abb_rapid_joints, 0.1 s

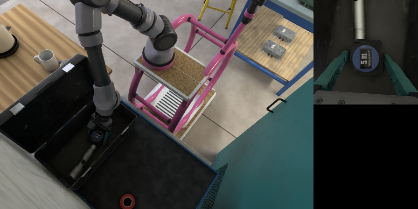R joints 31 40 47 127 -111 33 -92, 762 -36 984, 44 2 -90, 5 -100 0, 80. Camera 913 326 2014, -40 -22 -89, -61 79 8
MoveAbsJ [31.3,40.4,47.3,127.4,-111.4,33.1,-92.5], vmax, fine, tool0;
g_MoveTo 80.0;

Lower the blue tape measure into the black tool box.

MoveAbsJ [31.3,40.5,47.3,127.3,-111.4,33.1,-92.4], vmax, fine, tool0;
g_MoveTo 40.0;
